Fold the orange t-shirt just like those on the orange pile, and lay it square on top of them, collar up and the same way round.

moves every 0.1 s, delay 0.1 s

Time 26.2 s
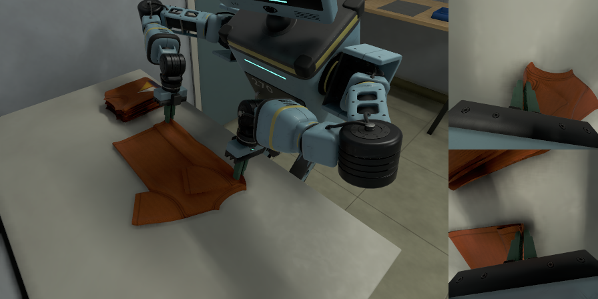C542 R448657462483597485574522564005e430587540 L512658392483597485427477436004e563583339

hold
R500500500500500500517 L500500500501500500518
R501500500501500499500 L501500500501500499500
R502499501501500498521 L502499501501500498516
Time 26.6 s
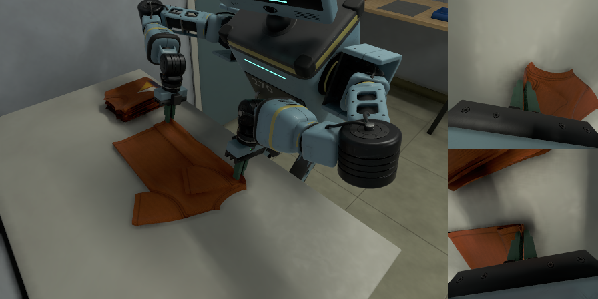C542 R448657462483597485574522564006e430587540 L512658392483597485427477436011e563583339

R503498503502500498500 L502498503502500498500
R504498504503500497500 L504498504503500497500
R505497504 L505497504503500497500
R504497504502500498504 L505497504502500498504
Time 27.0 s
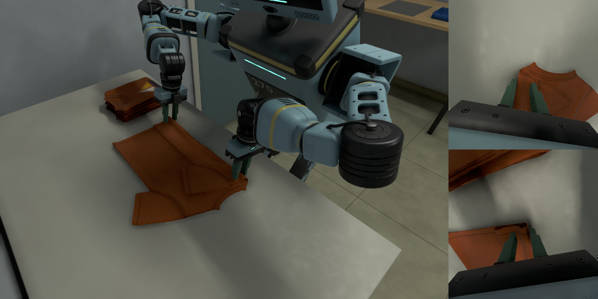C542 R449657463486598488575518564027e430587540 L513657393486598488426482435027e564583339

R505495505502500497500 L505495505502500498500
R506493505502500497500 L506493505502500497500
R506491505503500497500 L506491505503500497500
R506489505504500496505 L506489505503500496505
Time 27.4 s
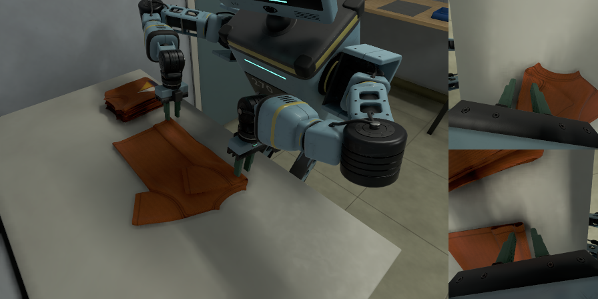C542 R452654465490599491575513565031e430586541 L515655395490599491425487435031e564582339

R505486504504500496500 L505486504504500496500
R503484503503500496500 L503484503504500496500
R502484502503500496500e501491501 L502484502503500496500
R501484501503500497503e501489498 L501484502502500497504
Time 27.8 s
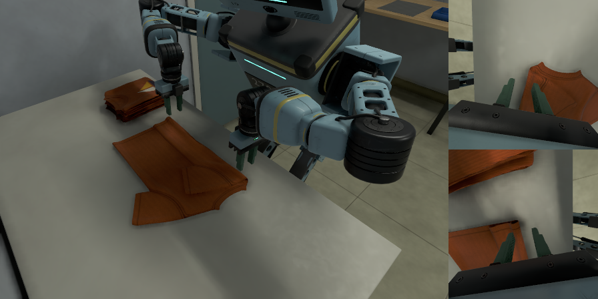C542 R454649467496600496576506565036e431584541 L517649397496600497425494434036e566580339

R501486500502500498500 L501487501502500498500e503491501
R501490500502500498500 L500489500502500498500e502493501
R500494500 L500494500e501495501
Le500500500
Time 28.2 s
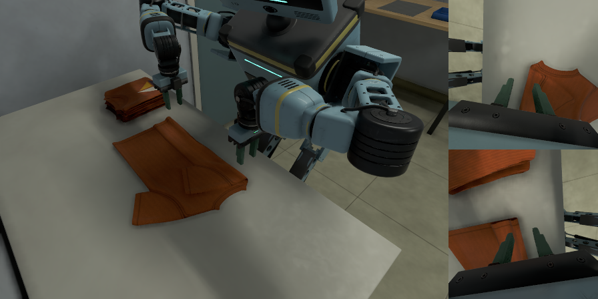C542 R454643467500600500576501565039e431580540 L518643397499600500425499434040e567576339

hold
hold
R495500496 L492499495
R490499492 L483498490
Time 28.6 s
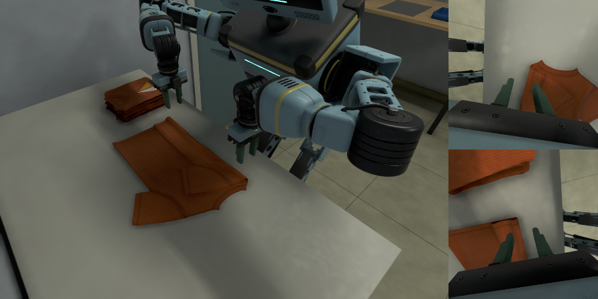C542 R454642467500600500576500565039e431580540 L518643397500600500425500434040e567576340

R487499489 L477498486
R485498486 L473497484e492498503
R482498484 L468497482
R480499483 L465497480
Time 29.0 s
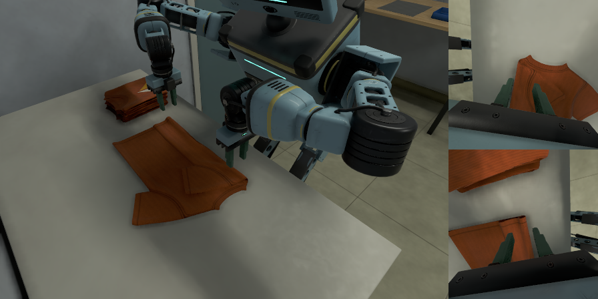C542 R449641462500600500576500565039e430579537 L509642392500600500425500434040e565576340

R478500481 L462499478
R477501480 L460500477
R476502479e497497482 L459501477e480503508
R476503479 L459502477e477502511
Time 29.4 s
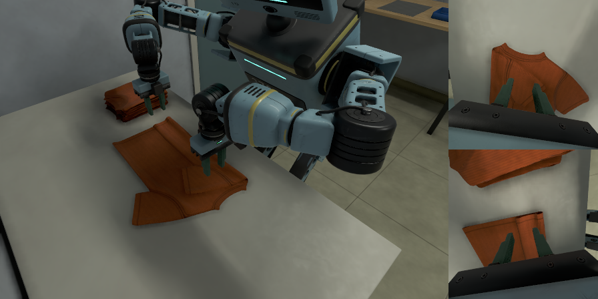C542 R440641454500600500576500565039e428579530 L492641383500600500425500434040e557578343

R476504479 L459504477e475506512
R477506479500500500503 L460507477e475508513
R477508480 L461508478
R478510481 L464510480
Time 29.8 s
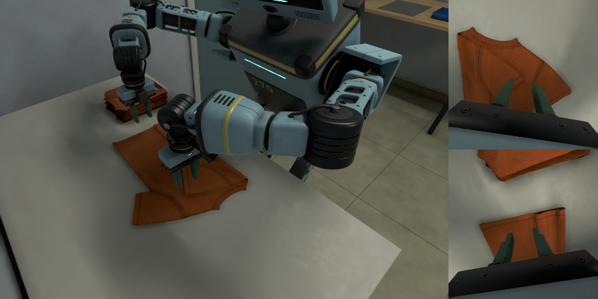C542 R429643445500600500576500565040e427579521 L474642373500600501425501434040e547580348

R480510482 L467511482
R482510484 L469511483
R484511486 L472512485
R485511487 L476512488499500500503
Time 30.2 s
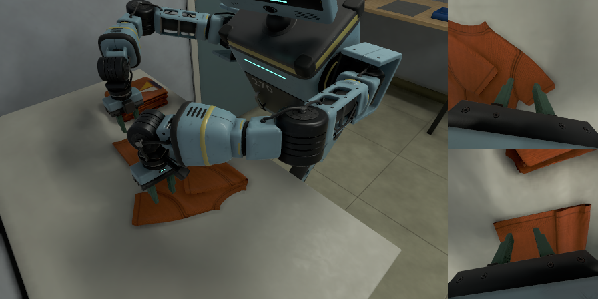C542 R420647437500600500576499565042e426581513 L460647365500600501425501434040e536586356

R487511489 L479512490
R489509490 L482511491
R492508492 L486509493
R494506494 L489507495
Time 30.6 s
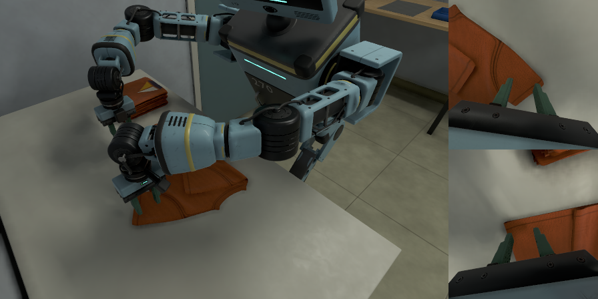C542 R414652432500600500576499565042e426584507 L450652360500600500424501434043e526591365

R497504497 L494504497
hold
hold
hold
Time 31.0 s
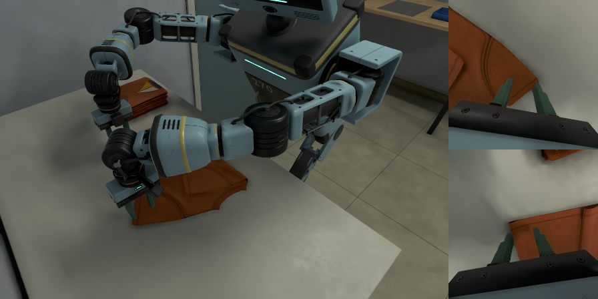C542 R413654431500600500576500565042e426585505 L447654359500600500424500435043e523593369

R498501499 L499502500
R496502498500500500497 L499504499500500500497
R495503498 L500506500
R494504498501500499500 L500506500
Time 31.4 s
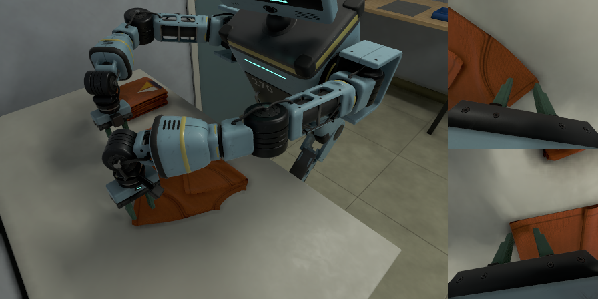C542 R412654430500600500576500565039e426586505 L447655359500600500424500434040e523594369

R494506498 L499507499
R496508498501500499500 L499508499
R497510499 L500508500
R498510499501500499497 L500507500500500500497
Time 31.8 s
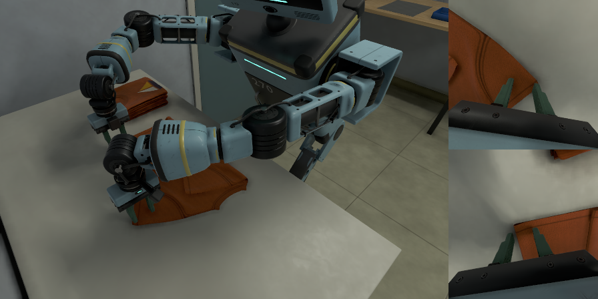C542 R410656430502600501576498565039e426587503 L447658358500600500424500434040e523596370

R499508499 L499506499
R500506500e500500496 L499504499
R500504500 L500502500
hold
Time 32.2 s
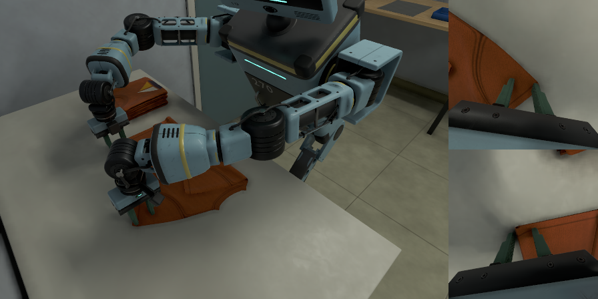C542 R409660429503600502576497565036e426588501 L447660358500600500424500434037e522597371

hold
hold
hold
R501502501500500500495 L500502501500500500495
R501502501500500500491 L501502501500500500490
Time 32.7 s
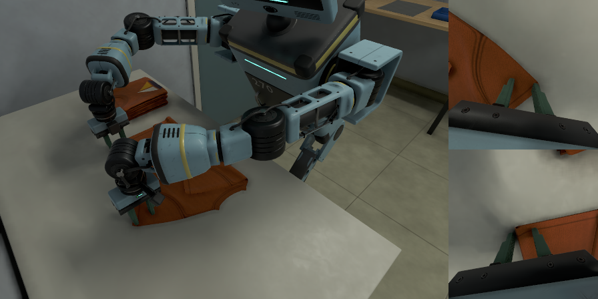C542 R409660429503600502576497565036e426588501 L447660358500600500424500434037e522597370

R501502501 L502502502
R501503501500500500494 L502502501500500500495
R502503502 L502502501e501496497
R501503502500500500496 L502502501500500500495
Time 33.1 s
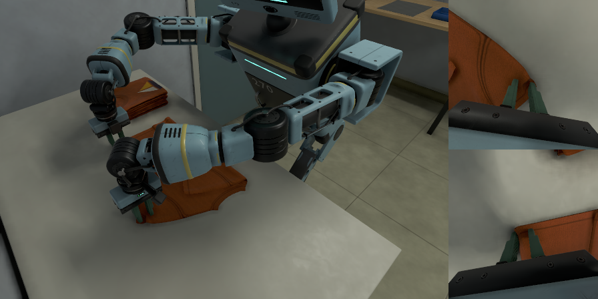C542 R410660430503600503576496565021e426588501 L447660359500600500424500435022e523597369

R501503502 L502502502
R501503502500500500495 L502502502500500500495
R502503503 L502502502
R502503502500500500495 L502502502500500500495
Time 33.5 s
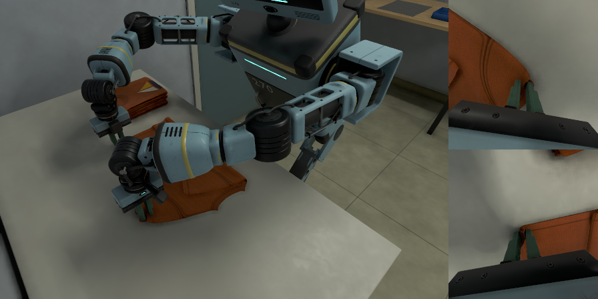C542 R411660430503600502576496565012e426588502 L448660360499600500424499435012e524596367

R502503503 L502502502
R502503503500500500495 L502502502500500499495
R503503503 L503502502
L502502502
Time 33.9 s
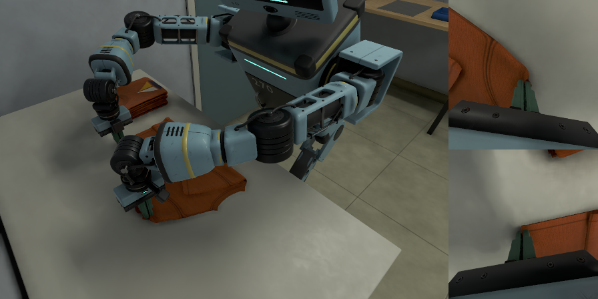C542 R412660431503600502576496565002e426588503 L449660361500600500424500434002e525595366

R502503502500500500500
L501502501
hold
R500503501
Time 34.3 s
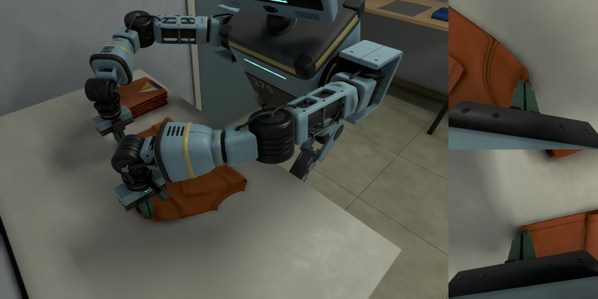C542 R412660432502600502576497565002e426588504 L450660361500600499424500434002e526595366

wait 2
R500502501500500501500 L500498500500500501500
R500501501499500502500 L500494500499500502500
R501500501498500502500 L501491501498500502500
R501498501497500503500 L502488502498500502500
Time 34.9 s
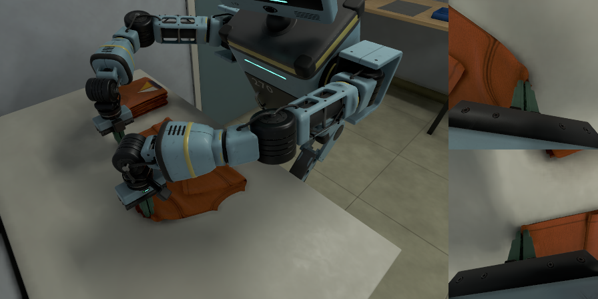C542 R412660432501600501576498566002e426587505 L450659361498600499424498435002e527594364

R501497501497500503500 L503486503497500503500
R501496501497500504500 L504484503497500504500
R501495502496500504500 L505484505497500504500
R502494502496500505500 L507482507497500504500
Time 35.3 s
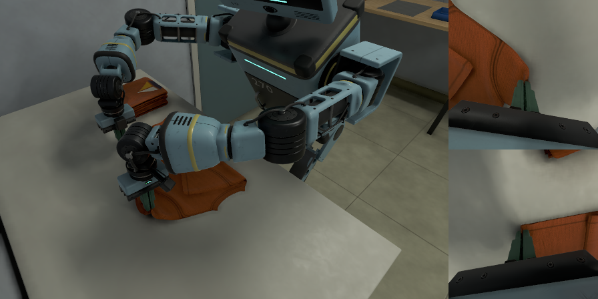C542 R413658432497600497575505566002e426587508 L451653362494600494425492435002e531590360

R503494503496500505500 L510482509496500504500e514482489
R503494503496500505500 L512481511496500505500e515480489
R504494504495500505500 L515482513496500505500
R505493504495500506500 L517482514496500505500
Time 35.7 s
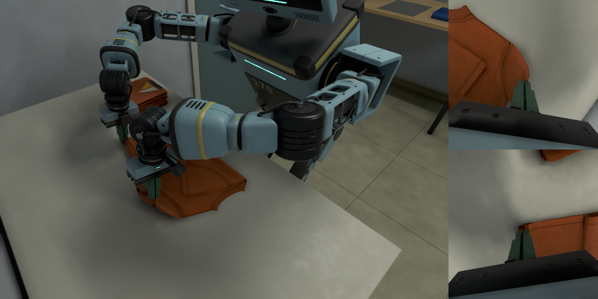C542 R414656433489599491575514565002e426585513 L455646366487599489426483435002e537582355

R506494505495500506500 L519485517495500505500
R506494505495500506500 L520486519495500506500
R506495506494500506500e502496514 L522489520495500506500
R506495506494500506500 L523492520495500506500
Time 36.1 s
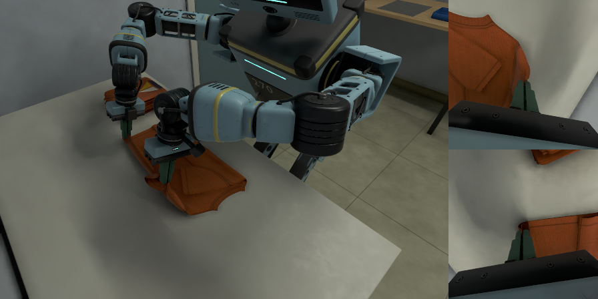C542 R416653435481597484573525563002e426584520 L463639373479596482427472437002e544576351

R507496506495500506500 L523495521495500505500e512487496
R507498506495500506500 L523498521495500505500e508488499
R506498506494500506500 L523502520495500505500e505491500
R506499505494500506500 L522505519495500505500
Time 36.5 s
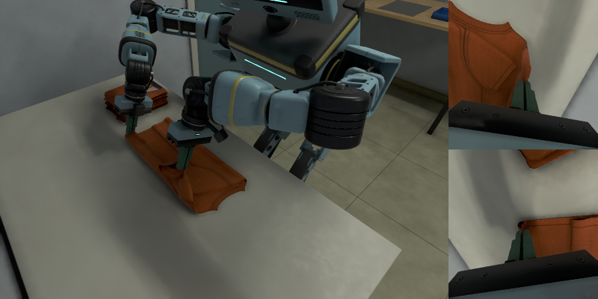C542 R419652438472593476570537561002e427583526 L474636382470592474430461440002e549570349

R506500505495500506500 L519507518496500506500
R506502505495500506500 L518511516496500506500
R504502504495500506500 L516513514495500505500
R504502503496500505500 L513514513495500504500
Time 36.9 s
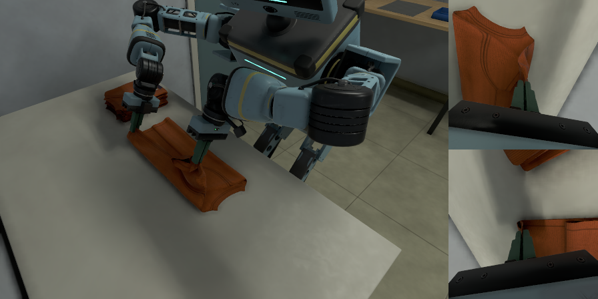C542 R422651440464588468566548557002e428585531 L483639389462587468435451443002e549570349

R503503503496500505500 L510515510496500504500
R503504502496500505500 L509515507496500504500
R502504502496500504500 L507514506497500504500e491506504
R501503502496500504500 L505514504497500504500
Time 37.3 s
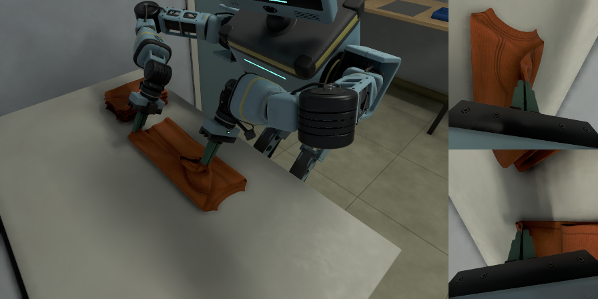C542 R423653441457582463562557554002e428588534 L487645394457582463438443446002e545573351

R501502501497500504500 L503513503497500503500
R501503500498500503500 L502512502497500503500
R501503500498500502500 L501511501498500503500
R500502500498500502500 L501509501498500502500
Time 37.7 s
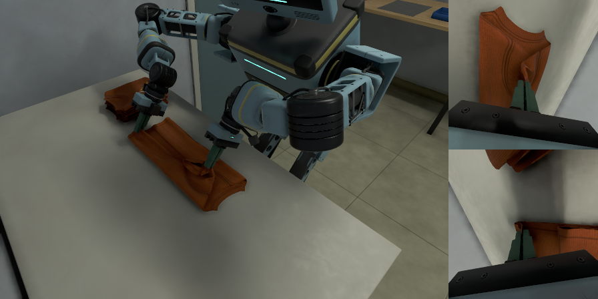C542 R424654442453578459559562551002e428590535 L489651395453578459441438449002e541576353

hold
L500501500
hold
hold
hold
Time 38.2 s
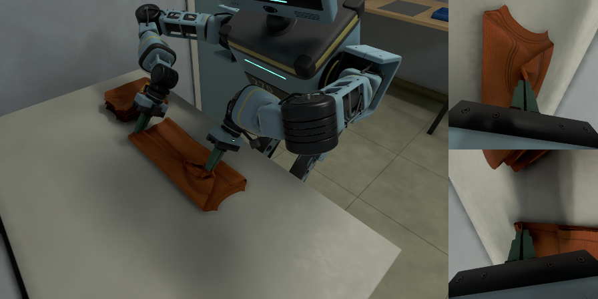C542 R424654442452577458558564550002e428591536 L489653395452577458442436450002e540578354

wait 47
R501501501499500501500 L500500500500500501500
R503502503498500502500 L501501501499500501500
R505502504498500503500 L502501501499500501500
R505502505497500503500 L502500502499500502500
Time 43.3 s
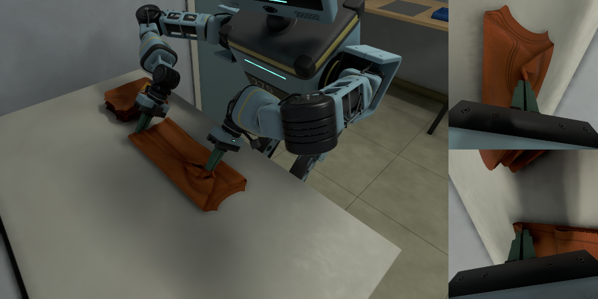C542 R425655443450575457557566549002e429591536 L490654396451576457443435450002e540578354

R505502504497500503500 L502500501499500502500
R504502503498500502500e500499502 L501500501498500501500
R502501502e500498501 L500500501
hold
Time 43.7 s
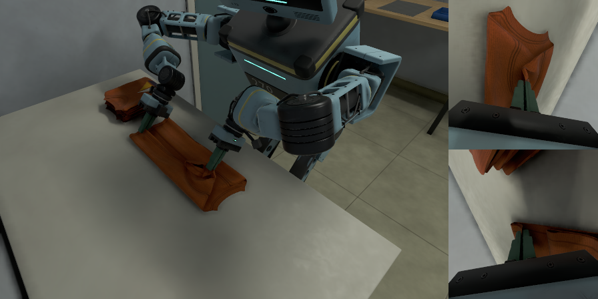C542 R426656444448572454554569547002e429593538 L490654396449574456444433452002e539579354

hold
hold
hold
R500498500500500500517 L501499500500500500518
R501497501500500500522 L501497500500500500522
